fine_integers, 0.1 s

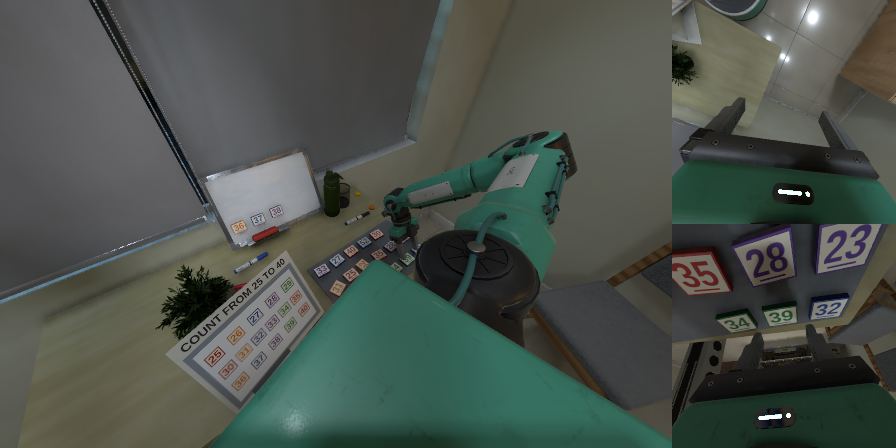R 224 -635 815, -49 9 -86, -18 -98 0, 63. L 504 496 1304, 0 0 -100, 0 100 0, 110. Base. Head -50 45. Camera 105 -63 1482, 45 -54 -71, -77 -64 0
22369,-63453,81477,-29744,2756,8001,6275,50397,49639,130407,2,-31399,9,11000,0,0,0,-8759,7898

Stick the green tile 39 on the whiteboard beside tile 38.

22331,-63466,81238,-29756,2742,7980,6275,50378,49640,130413,2,-31409,15,11000,0,5,3,-8753,7897
